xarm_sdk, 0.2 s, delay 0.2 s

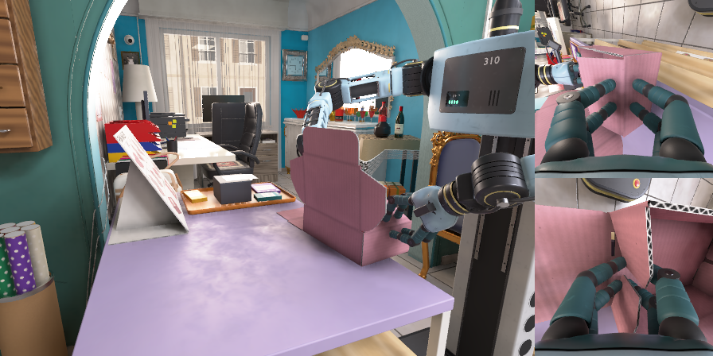R 450 -120 819, -7 34 -94, -19 92 35, 0, tips 18 -3 131, 19 12 132, -19 6 131, -19 -9 129. L 403 78 878, 10 -79 -61, -8 60 -79, 20, tips 19 18 129, 19 -18 129, -19 -18 129, -19 17 129. Base. Camera 880 558 1130, -34 -91 -23, -94 35 -1
right.set_servo_cartesian([449.7, -120.4, 818.8, 159.6, 0.2, -168.5])
right.set_gripper_position(0)
right.move_thumb(18.1, -3.3, 130.7)
right.move_index(18.6, 11.7, 131.9)
right.move_middle(-18.6, 6.1, 130.9)
right.move_ring(-18.6, -9.4, 129.4)
left.set_servo_cartesian([402.8, 78.2, 878.1, -127.6, -0.1, -172.5])
left.set_gripper_position(155)
left.move_thumb(18.6, 18.5, 129.5)
left.move_index(18.6, -18.1, 128.7)
left.move_middle(-18.6, -18.3, 128.8)
left.move_ring(-18.6, 16.5, 128.7)
base.move(0.0, 0.0, 0.0)

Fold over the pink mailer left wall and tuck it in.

right.set_servo_cartesian([449.8, -120.5, 816.4, 158.9, 0.0, -168.5])
right.move_thumb(18.4, 2.9, 127.7)
right.move_index(18.6, -2.3, 126.1)
right.move_middle(-18.6, -4.4, 126.0)
right.move_ring(-18.6, -2.4, 127.3)
left.set_servo_cartesian([409.9, 74.2, 858.1, -147.6, 0.0, -172.6])
left.set_gripper_position(253)
left.move_thumb(18.6, 23.5, 131.5)
left.move_index(18.6, -26.6, 131.9)
left.move_middle(-18.6, -25.4, 132.1)
left.move_ring(-18.6, 23.2, 130.9)
base.move(-0.1, 0.0, 0.0)
